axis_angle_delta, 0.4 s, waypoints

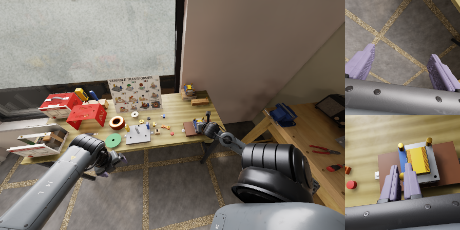R 279 -548 991, 46 -54 -71, -76 -64 0, 12. L 533 -39 1030, 1 -1 -100, -33 -94 1, 94. Base. Head -58 52. Camera 200 -64 1671, 33 -52 -79, -85 -53 0

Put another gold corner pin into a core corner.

right position: 0.0 0.0 -1.0; gripper: 0.0
base: 0.0 0.0 0.0
